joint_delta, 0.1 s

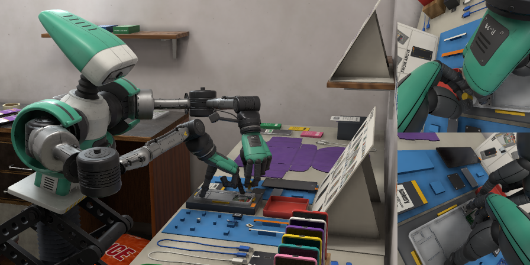R joints 101 40 -83 115 65 -67 49, 517 -7 38, -7 4 -100, 86 51 -4, 71, tips 15 -12 123, 15 106 124, 7 43 74, -10 40 66, -21 39 59. L joints 103 30 -78 86 89 -72 -5, 589 18 67, -7 13 -99, -49 86 15, 3, tips 15 -36 125, 25 -54 125, 5 -56 125, -10 -43 56, -21 -41 51. Torso joints 129. Base. Camera 907 -1483 614, -29 92 -25, 96 29 -2

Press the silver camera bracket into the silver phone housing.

R501492498488513491493501t500500500i501500500m500500500r500500500l500500500 L506502507492507489492497t503482493i497509496m500508496r500500500l500500500 B500500500
